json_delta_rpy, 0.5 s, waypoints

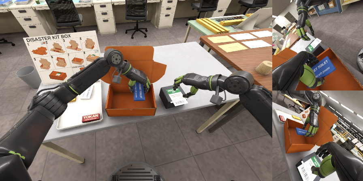R 453 -218 930, 18 19 -97, 66 70 26, 40, tips 16 19 124, 21 74 125, 4 74 125, -12 74 122, -28 77 109. L 483 -16 901, 0 0 -100, -2 100 0, 50, tips 15 -15 124, 21 -79 126, 4 -80 126, -13 -79 122, -27 -74 109. Base. Head 0 50. Camera 100 -2 1362, 64 0 -77, 0 -100 0

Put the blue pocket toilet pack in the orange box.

{"right": {"position": {"x": 0.1, "y": 0.0, "z": 0.1}, "grip": 0.41, "thumb": {"thumb_x": 0.6, "thumb_y": -0.4, "thumb_z": -0.3}, "index": {"index_x": 0.9, "index_y": 0.0, "index_z": -0.2}, "middle": {"middle_x": 0.0, "middle_y": -0.6, "middle_z": 0.1}, "ring": {"ring_x": 0.1, "ring_y": -0.5, "ring_z": -0.4}, "little": {"little_x": 0.0, "little_y": 0.2, "little_z": 0.0}}, "left": {"position": {"x": 0.8, "y": 0.2, "z": -81.2}, "grip": 0.36, "thumb": {"thumb_x": 1.1, "thumb_y": -41.1, "thumb_z": -13.0}, "index": {"index_x": -0.6, "index_y": 25.0, "index_z": -6.0}, "middle": {"middle_x": 0.5, "middle_y": 13.8, "middle_z": -3.2}, "ring": {"ring_x": 0.6, "ring_y": 5.7, "ring_z": -0.8}, "little": {"little_x": 0.0, "little_y": 0.2, "little_z": 0.0}}, "base": {"forward": 0.0, "left": 0.1, "turn_left": 0.0}, "head": {"pan": 0.1, "tilt": 0.0}}
